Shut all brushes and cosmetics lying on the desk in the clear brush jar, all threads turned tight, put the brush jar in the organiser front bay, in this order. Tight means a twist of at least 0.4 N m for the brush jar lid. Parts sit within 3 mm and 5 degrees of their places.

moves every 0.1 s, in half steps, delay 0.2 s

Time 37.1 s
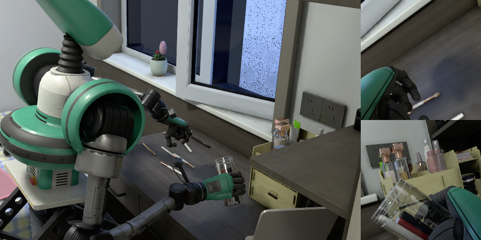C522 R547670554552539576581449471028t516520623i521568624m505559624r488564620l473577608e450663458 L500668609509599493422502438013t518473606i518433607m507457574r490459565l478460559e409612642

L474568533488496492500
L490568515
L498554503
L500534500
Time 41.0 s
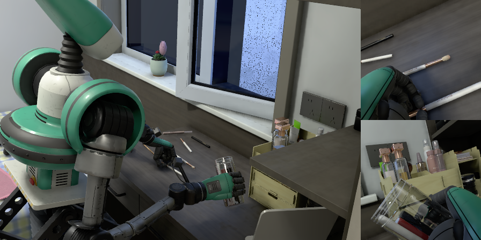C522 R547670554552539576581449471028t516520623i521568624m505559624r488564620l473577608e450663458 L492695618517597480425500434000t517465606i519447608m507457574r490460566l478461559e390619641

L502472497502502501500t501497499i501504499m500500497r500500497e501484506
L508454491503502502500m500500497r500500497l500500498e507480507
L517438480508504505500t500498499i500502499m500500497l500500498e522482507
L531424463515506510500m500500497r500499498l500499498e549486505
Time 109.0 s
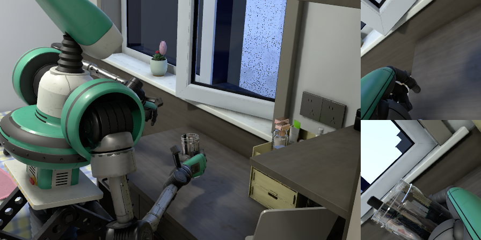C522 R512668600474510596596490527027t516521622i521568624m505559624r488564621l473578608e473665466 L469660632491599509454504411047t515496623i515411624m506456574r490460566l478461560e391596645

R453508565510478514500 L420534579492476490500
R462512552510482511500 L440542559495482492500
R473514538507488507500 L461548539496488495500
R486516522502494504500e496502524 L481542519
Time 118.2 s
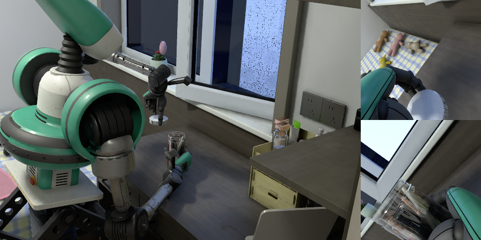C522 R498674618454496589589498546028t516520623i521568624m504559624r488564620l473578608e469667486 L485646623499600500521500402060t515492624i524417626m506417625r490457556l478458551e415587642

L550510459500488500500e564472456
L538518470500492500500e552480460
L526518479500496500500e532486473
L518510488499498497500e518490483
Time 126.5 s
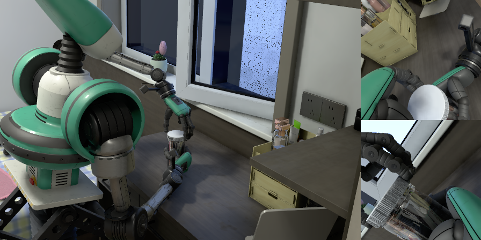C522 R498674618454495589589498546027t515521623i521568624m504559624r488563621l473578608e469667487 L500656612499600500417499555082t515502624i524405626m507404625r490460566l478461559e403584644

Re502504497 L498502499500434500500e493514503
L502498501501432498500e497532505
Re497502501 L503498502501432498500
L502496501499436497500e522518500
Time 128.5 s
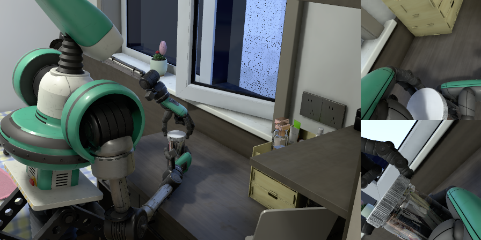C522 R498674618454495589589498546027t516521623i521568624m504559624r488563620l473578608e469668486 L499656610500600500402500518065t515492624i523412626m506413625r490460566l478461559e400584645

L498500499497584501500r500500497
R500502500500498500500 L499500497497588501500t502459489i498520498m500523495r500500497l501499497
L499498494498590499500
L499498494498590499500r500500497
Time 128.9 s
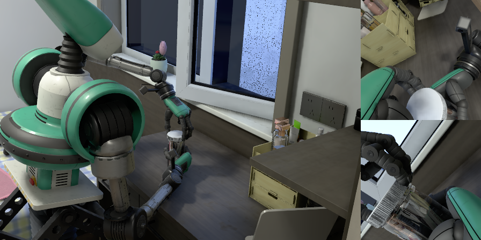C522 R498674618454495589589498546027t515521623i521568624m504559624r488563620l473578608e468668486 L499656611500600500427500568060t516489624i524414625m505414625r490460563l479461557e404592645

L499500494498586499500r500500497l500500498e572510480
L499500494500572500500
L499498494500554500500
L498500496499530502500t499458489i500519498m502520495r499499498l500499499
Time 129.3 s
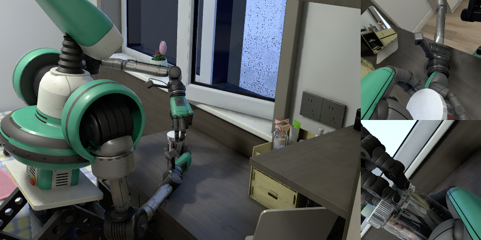C522 R498674618454496589589497546027t515521623i521568624m504559624r488563620l473578608e469667486 L500656611500600500483500599060t516490624i523415626m505415625r491460559l479460554e418597642

L498500496
Lt495458489l500499499
hold
L497500498500506500500t493458489i500518498r500498499l500499499
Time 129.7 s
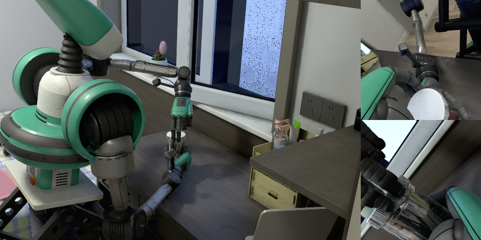C522 R497674618455496589589497545027t515521623i521568624m504558624r488563620l473578608e468667486 L500656610500600500507500600060t521491625i522415626m505417625r490459557l479459552e424598640

L497500498500512500500
L498500496500516500500
L498500496500520500500
L497500498499520502500t493457489
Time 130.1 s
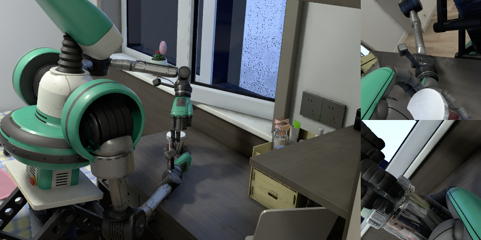C522 R498674618455496589589497545027t515521623i521568624m504558624r488563620l473578608e468667486 L500656610500600500509500600060t519491625i523415626m505416625r490458556l478458551e424598640

hold
Lt492458489
hold
Rm501494498l501497500 Lt491458488
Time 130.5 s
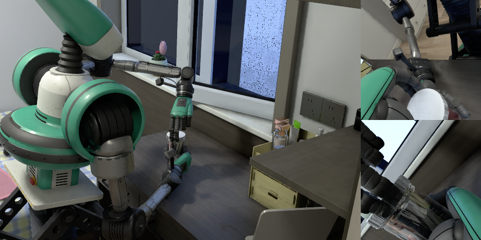C522 R498674618455496589590497544027t516521623i521567624m504558624r488563620l473578608e467667486 L500656610500600500518500598060t519491625i523415626m505416625r490458556l478458551e427598638

Rt499520496i499488497m500496498r500497499l501498500
Rt500506499i500497499m500499499r500499500l500499500 L497500498500496500500
Rt500499500i500501500m500501500r500501500l500501500 L498498499500488500500
Rt499499500i500502501m500502501r500502500l500502500 L498498499500484500500
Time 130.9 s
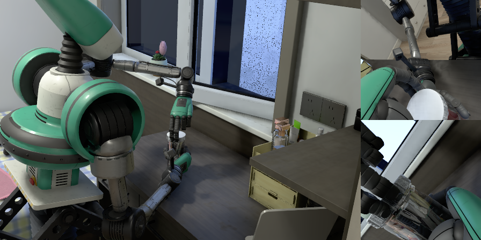C522 R498674618456496589590498544027t516521623i521567624m504558624r487562620l473577608e467667486 L500656610500600500518500598060t516491624i523416626m505416625r490458556l478458551e427598638

Rt499500500i500503501m500503501r500503500l500503500 L500498500500486500500t502459490m501522495e490492505
Rt499500500i500502500m500504500r500504500l500503500 L500498500500492500500
Rt499496500i500506500m500509500r500509501l500503500 L500496500t508460491m500523495
Rt498489501i500514500m500520501r500516501l500512500 L500490500t509460491
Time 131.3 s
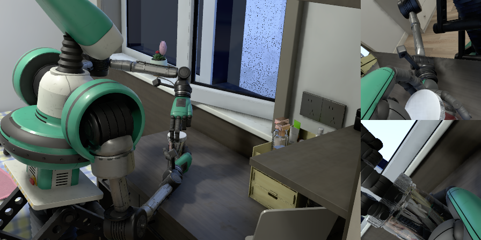C522 R498675618455496589589498545033t517516623i521570625m504559624r487564620l473579608e468667486 L499657610500600499507501600059t506489623i525416626m507414625r490458556l478458551e424598640

Rt498481501i500522500m500522502r500518502l499517497 L500478500t511460491
Rt499479500i500521500m500524501r500520501l499515496 L500456500
Rt500483499i500517500m500522500r500519500l500510495 L500434500t509459490i496518498
Rm500517499r500516499l500507496 L498410499e497462501
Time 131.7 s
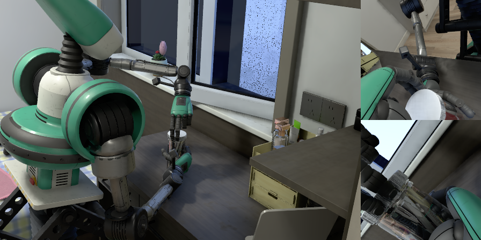C522 R498675618454496589589498546060t515505624i521584625m504578625r487580622l472593608e469667486 L500655610500600499506501600060t508490624i526416626m507414625r490458556l478458551e424597640

Rt500498500r500510499l500504498 L498398499t508458490m499523495e498456499
Rt500502501m500504500l500502499 L502398497500492500500e497458498
Rt500503501r500502500l499501500 L507410493500480500500e494464498
L513428487502464501500
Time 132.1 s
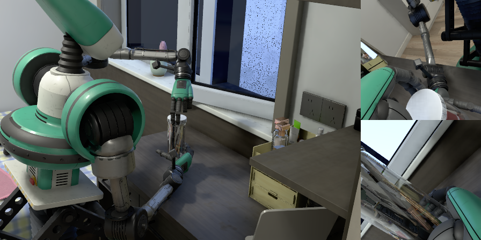C522 R498675618454495588589498546096t515489623i522601625m504599625r487599622l473600604e469667487 L500640610500600500506500600060t511490624i525416626m507414625r490458556l478458551e423589640

R501500498 L520446480499450502500
R505498489 L526456479500442500500
R512498477 L527462477500438500500e479474503
R520498458 L529464473500436500500e478464500
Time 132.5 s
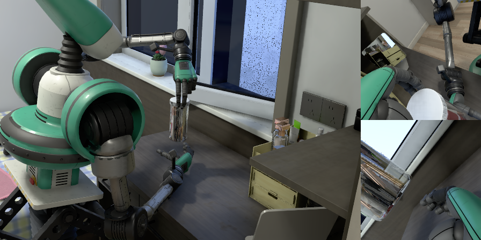C522 R498675618454495588589498546095t515492624i521602625m504602625r487603621l472601604e469667487 L503621607500600500481500598060t514490624i524415626m506415626r490458556l478458551e420583640

R527496444 L531468470500436500500
R521494438 L533474467500436500500t506458490
R507492438 L537484464500436500500
R486488441 L541490462500436500500e509456482
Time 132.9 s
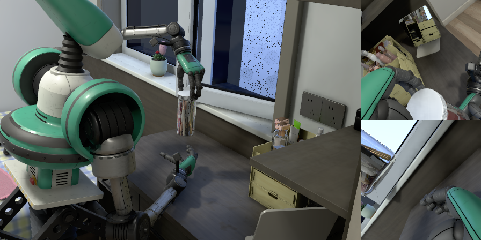C522 R501674611454496589589498546095t515492624i521602625m504602625r487603621l472601604e471667479 L508614603500600500444500583060t514490624i524415626m506415626r490458556l478458551e416576640

R468484446 L543494459500436500500e517446473
R456482450 L543494456501436498500t502458489m500521495e527438462
R454484456 L544494457501436498500e535438453
R464488467 L544494457501436498500e543440444
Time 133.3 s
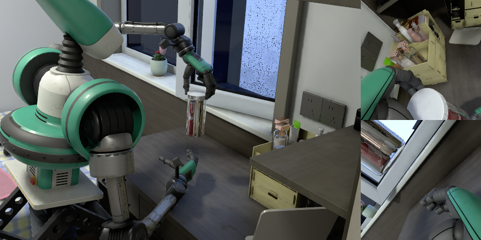C522 R501672598454496589589498546095t515492624i521602625m504602625r487603621l472601604e469665466 L516612595499600500412499548060t518490624i524415626m506415626r490458556l478458551e419567636

R477492480 L544496457500434500500e549442434
R491494492 L544496457500434500500e554446423
L543498459500436500500e558458418
R500500500 L542498461500440500500t501458489e559472416
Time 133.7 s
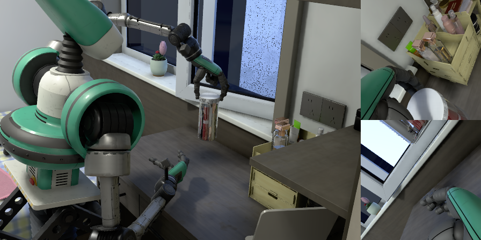C522 R492669590454496589589498546095t515492624i521601625m504602625r487603621l472601604e464664458 L526611586500600500400500503060t518490624i524415626m506415626r490458556l478458551e428554624

L538496463500444500500
L526498471500458500500
L516496482501474498500
L507496493501488498500
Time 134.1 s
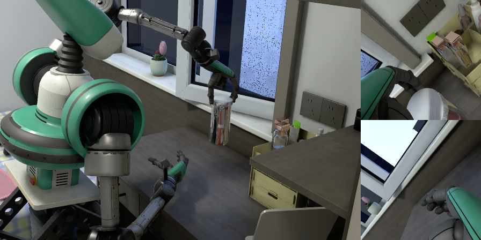C522 R492669589454495588589498546095t515492624i521602625m504602625r487603621l472601604e463664458 L536610577499600500412499453060t517490624i524415626m506415626r490458556l478458551e440548607

hold
hold
L498500499498500499500
hold
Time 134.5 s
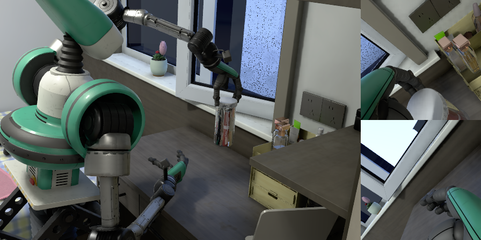C522 R492669589454495588589498546095t515492624i521602625m504602625r487603621l472601604e463664458 L538610575500600500418500443060t516490624i524415626m506415626r490458556l478458551e444548602

L500498500500500500500t501458489
hold
hold
hold
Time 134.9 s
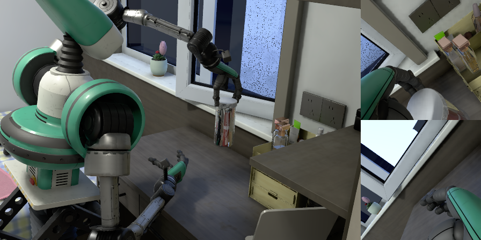C522 R492669589454495588589498546095t515492624i521601625m504602625r487603621l472601604e463664458 L538610575500600500418500442060t516490624i524415626m506415626r490458556l478458551e444548602

hold
B500497500
B500488500
B500476500
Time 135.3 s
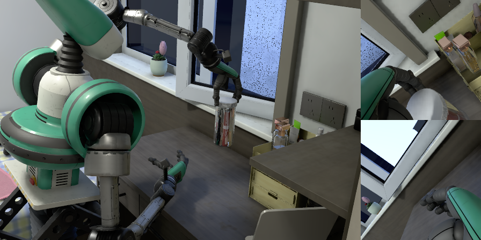C522 R492669589454495588589498546095t515492624i521601625m504602625r487603621l472601604e463664458 L538610575500600500418500442060t515490624i524415626m506415625r490458556l478458551e444548602

B500465500
B500457500
B499451500
B499448500
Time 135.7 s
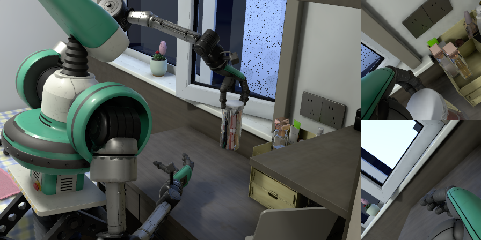C522 R498669580454496588589498546095t515492624i521601625m504602625r487603621l472601604e468664450 L545610566500600500418500443060t515490624i524415626m506414625r490458556l478458551e449548594

B500448500
B500452500
B500458500
B500466500
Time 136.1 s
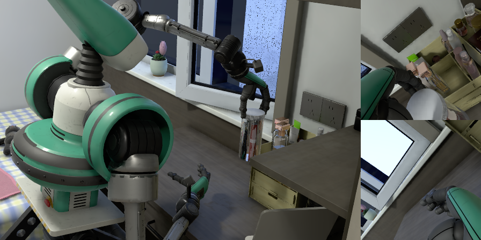C522 R511669562454495588589498546095t515492624i521601625m504602625r487603621l472601604e481664432 L558610547500600500418500443060t515490624i524415626m506414625r490458556l478458551e462548576

Lt504459490m500522495 B500476500
L494498506 B500487500
hold
hold
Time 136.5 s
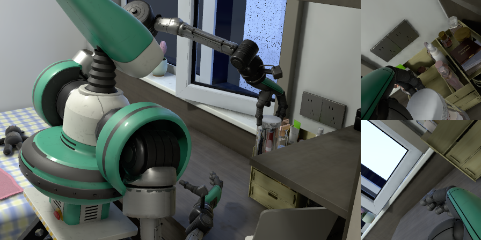C522 R519669551454495588589498546095t515492624i521602625m504602625r487603621l472601604e490664420 L565610536500600500418500442060t515490624i524415626m506415626r490458556l478458551e470548564

hold
hold
hold
hold
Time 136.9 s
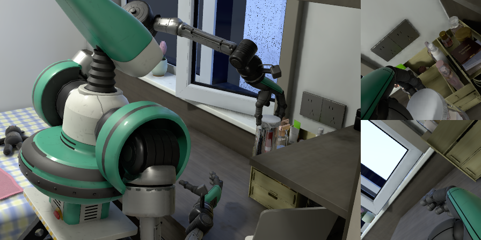C522 R519669551454496588589498546095t515492624i521602625m504602625r487603621l472601604e490664419 L565610537500600500418500442060t515490624i524415626m506415626r490458556l478458551e471548563

hold
hold
hold
hold
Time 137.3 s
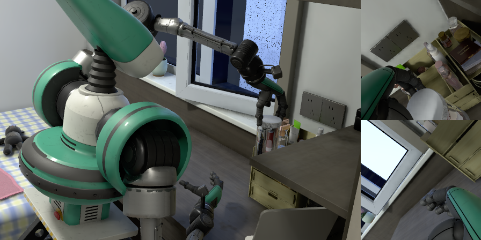C522 R519669551454495588589498546095t515492624i521602625m504602625r487603621l472601604e490664419 L565610536500600500418500443060t515490624i524415626m506415626r490458556l478458551e471548563

hold
L511500512
L523500527
L538502541
L548504550
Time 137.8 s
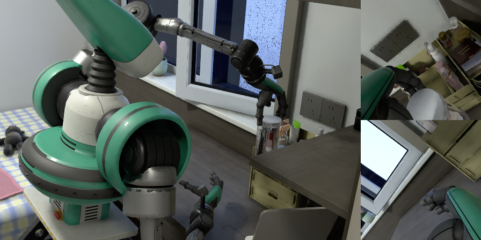C522 R519669551454495588589498546095t515492624i521601625m504602625r487603621l472601604e490664419 L566610537500600500418500443060t515490624i524415626m506415626r490458556l478458551e471548563

L552504552e524530499
L550504551499500497500e525528495
L544502543
L538502534
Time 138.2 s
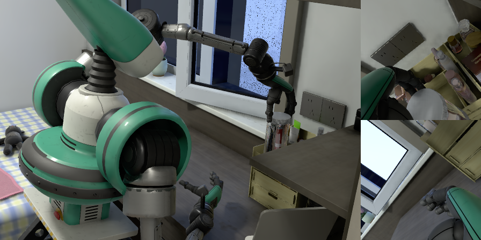C522 R519669551454495588589498546095t515492624i521601625m504602625r487603621l472601604e490664419 L575611546500600500418500443060t515490624i524415626m506415626r490458556l478458551e476554564

L531502525e521536501
L524510518e521538504
L514524511500498500500e513536509
L504538505e506534516
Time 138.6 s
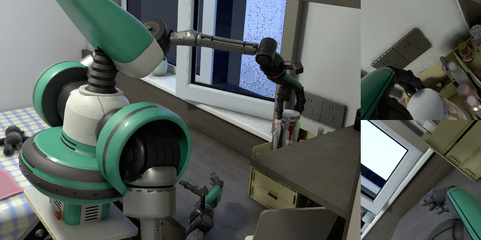C522 R519669551454495588589498546095t515492624i521601625m504602625r487603621l472601604e491664419 L585612555501600500418501443060t516490624i524415626m506415626r490458556l478458551e481561563

L501548503e504534519
L499552502
L500544500
L499538502
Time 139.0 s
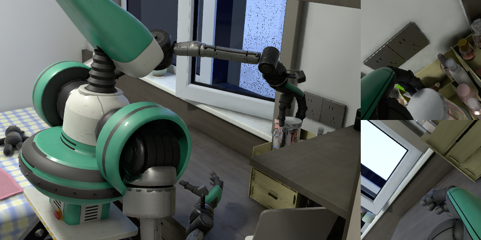C522 R519669551454495588589498546095t515492624i521601625m504602625r487603621l472601604e490664419 L587619556501600500418500442060t516490624i524415626m506415626r490458556l478458551e484569566

L498536503
L497534505
L498534506
hold
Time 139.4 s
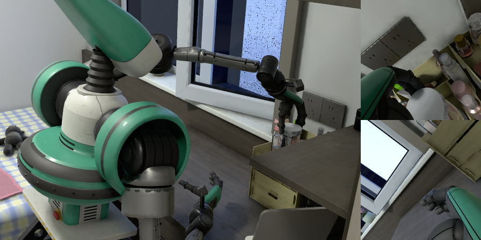C522 R518669550454495588589498546095t515492624i521601625m504602625r487603621l472601604e490664419 L587624555503600500418502443060t518490624i524415626m506415625r490458556l478458551e484572567

hold
hold
L500516500
L503500495
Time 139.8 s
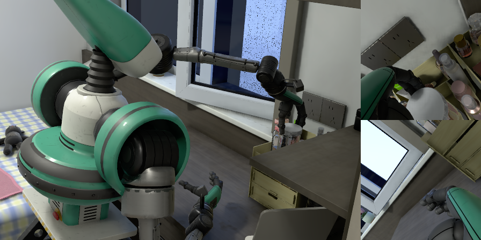C522 R518669550454495588589498546095t515492624i521602625m504602625r487603621l472601604e490664419 L587624555503600500418502443060t518490624i524414625m506415625r490458556l478458551e484572567

L503496495e509506494
L502496497e504510500
L499500497
hold
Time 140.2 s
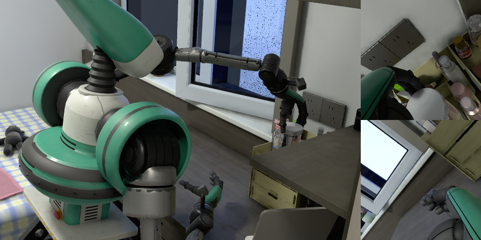C522 R519669551454495588589498546095t515492624i521602625m504602625r487603621l472601604e490664419 L588622555501600500418501442060t518490624i524415626m506415625r490458556l478458551e485572566

hold
L499494497498500499500
L499488497498500496500
L498486499496500495500
